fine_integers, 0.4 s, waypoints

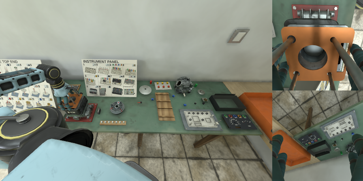R 419 -340 1138, 34 0 -94, 0 100 0, 112, tips 19 -66 131, 19 66 131, -19 66 131, -19 -66 131. L 220 582 946, -2 1 -100, -86 -51 1, 105, tips 19 61 132, 19 -61 132, -19 -61 132, -19 61 132. Base. Head 31 49. Camera 118 42 1460, 56 34 -75, 52 -85 0
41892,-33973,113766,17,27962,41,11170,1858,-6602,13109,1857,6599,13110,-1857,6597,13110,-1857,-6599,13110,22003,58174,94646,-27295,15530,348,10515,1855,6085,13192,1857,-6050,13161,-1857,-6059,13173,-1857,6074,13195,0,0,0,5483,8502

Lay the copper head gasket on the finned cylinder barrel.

41844,-34015,113757,22,27965,58,11170,1858,-6583,13116,1857,6567,13123,-1857,6567,13123,-1857,-6567,13123,22005,58170,93422,-27270,15512,322,9032,1855,5238,13415,1857,-4629,13471,-1857,-4651,13485,-1857,4669,13512,13,-6,2,5479,8502
